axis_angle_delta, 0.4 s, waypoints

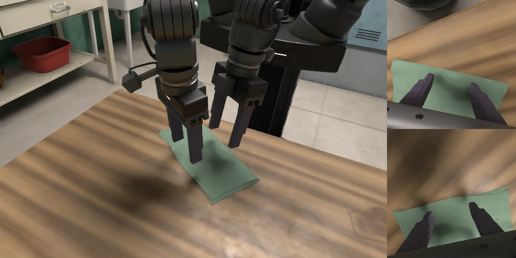R 619 -25 795, -10 7 -99, -54 -84 0, 65. L 538 27 795, 12 -8 -99, 55 84 0, 65. Camera 1018 168 1174, -73 -33 -60, -44 90 4

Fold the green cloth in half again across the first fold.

right position: -0.3 0.2 -2.9; rotation: -0.42 0.53 0.74 0.5
left position: 0.0 -0.1 -3.1; rotation: 0.54 0.78 0.31 1.4
